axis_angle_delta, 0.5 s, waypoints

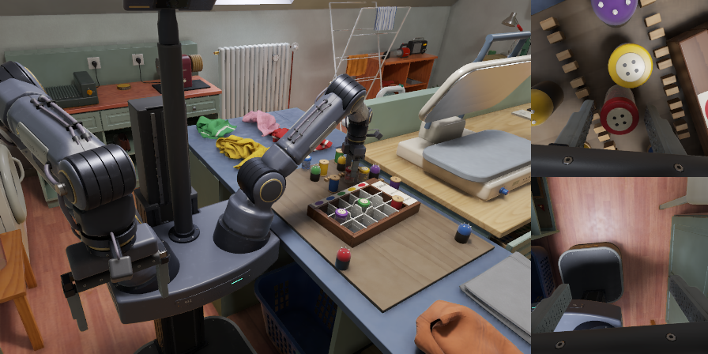R 370 -246 1136, 0 0 -100, 0 -100 0, 110. L -61 699 910, 0 0 -100, 89 -45 0, 56. Base. Camera 813 -304 1598, -71 49 -50, 55 84 4

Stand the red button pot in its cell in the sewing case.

right position: 0.0 0.0 0.0
left position: 0.0 0.0 0.0; rotation: -0.08 0.05 1.00 0.5; gripper: 3.3
base: 0.0 0.0 0.0
